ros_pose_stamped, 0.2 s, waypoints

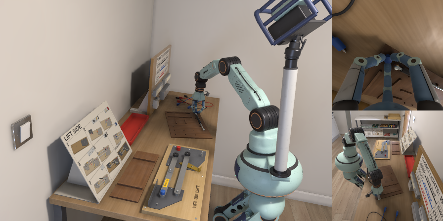R 340 -522 27, 0 0 -100, -33 94 0, 14, tips 0 -15 146, 14 8 146, -13 8 146. Base. Camera 247 1396 784, 15 -91 -38, -98 -20 9
pose: {position: {x: 0.3397, y: -0.5223, z: 0.0274}, orientation: {x: 0.169, y: -0.986, z: -0.002, w: 0.000}}
gripper: {position: 0.0145}
thumb: {thumb_x: 0.0000, thumb_y: -0.0146, thumb_z: 0.1460}
index: {index_x: 0.0139, index_y: 0.0079, index_z: 0.1460}
middle: {middle_x: -0.0130, middle_y: 0.0077, middle_z: 0.1461}
base: {forward: 0.0000, left: 0.0000, turn_left: 0.000}

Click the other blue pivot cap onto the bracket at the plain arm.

pose: {position: {x: 0.3393, y: -0.5213, z: 0.0444}, orientation: {x: 0.169, y: -0.986, z: -0.002, w: 0.000}}
gripper: {position: 0.0001}
thumb: {thumb_x: 0.0000, thumb_y: -0.0037, thumb_z: 0.1406}
index: {index_x: 0.0002, index_y: -0.0006, index_z: 0.1382}
middle: {middle_x: 0.0003, middle_y: 0.0006, middle_z: 0.1390}
